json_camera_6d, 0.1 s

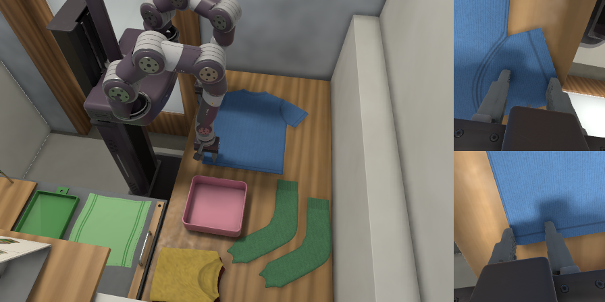R -76 26 1351, 1 56 83, 99 13 -10, 40. L -88 -223 1518, 1 56 83, -99 -13 10, 50. Base. Camera 1957, -1 -56 -83
{"right": {"position": [-0.076, 0.026, 1.351], "rotation": [0.165, -0.821, 0.547, 0.986, 0.129, -0.104], "gripper": 0.040}, "left": {"position": [-0.088, -0.223, 1.518], "rotation": [-0.166, 0.819, -0.549, -0.986, -0.132, 0.102], "gripper": 0.050}, "base": [0.000, 0.000, 0.000]}

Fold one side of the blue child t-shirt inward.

{"right": {"position": [-0.076, 0.028, 1.353], "rotation": [0.165, -0.821, 0.546, 0.986, 0.129, -0.104], "gripper": 0.040}, "left": {"position": [-0.088, -0.221, 1.520], "rotation": [-0.166, 0.819, -0.549, -0.986, -0.132, 0.102], "gripper": 0.050}, "base": [0.000, 0.000, 0.000]}
